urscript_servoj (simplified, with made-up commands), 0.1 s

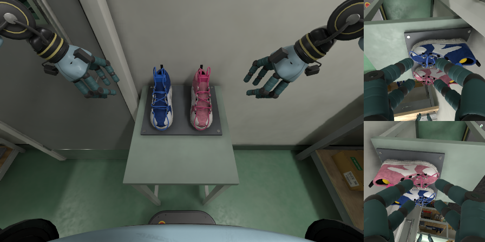R joints 101 70 -88 111 -70 76 39, 481 -213 1052, 16 42 -89, -98 0 -18, 30, tips 19 -23 131, 19 23 131, -19 23 131, -19 -23 131. L joints 110 70 -98 110 -67 74 37, 482 218 1051, 15 -42 -89, 99 0 17, 30, tips 19 23 131, 19 -23 131, -19 -23 131, -19 23 131. Torso joints 681. Base. Head 0 55. Camera 141 0 1371, 56 0 -83, 0 -100 0
right: servoj([1.7650, 1.2212, -1.5309, 1.9368, -1.2225, 1.3287, 0.6838])
right: rq_move(186)
right: set_thumb([0.019, -0.023, 0.131])
right: set_index([0.019, 0.023, 0.131])
right: set_middle([-0.019, 0.023, 0.131])
right: set_ring([-0.019, -0.023, 0.131])
left: servoj([1.9228, 1.2229, -1.7170, 1.9227, -1.1683, 1.2879, 0.6391])
left: rq_move(185)
left: set_thumb([0.019, 0.023, 0.131])
left: set_index([0.019, -0.023, 0.131])
left: set_middle([-0.019, -0.023, 0.131])
left: set_ring([-0.019, 0.023, 0.131])
set_torso([0.681])
set_base([0.000, 0.000, 0.0000])
set_head([0.0012, 0.9592])

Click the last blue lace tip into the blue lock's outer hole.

halt
